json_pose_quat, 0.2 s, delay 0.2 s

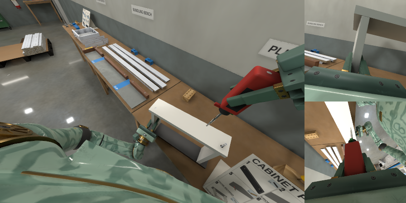R 324 -101 499, 11 58 -81, -96 26 6, 42. L 387 112 145, 90 -22 38, -24 -97 0, 18. Base. Head 21 51. Camera 102 27 675, 59 22 -78, 35 -94 0
{"right": {"position": [0.324, -0.101, 0.499], "rotation": [0.226, -0.571, 0.761, 0.209], "gripper": 0.042}, "left": {"position": [0.387, 0.112, 0.145], "rotation": [0.100, 0.552, -0.068, 0.825], "gripper": 0.018}, "base": [0.000, 0.000, 0.000], "head": [0.361, 0.889]}

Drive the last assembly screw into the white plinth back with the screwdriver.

{"right": {"position": [0.302, -0.179, 0.481], "rotation": [0.213, -0.586, 0.763, 0.168], "gripper": 0.032}, "left": {"position": [0.388, 0.112, 0.144], "rotation": [0.097, 0.555, -0.065, 0.824], "gripper": 0.000}}
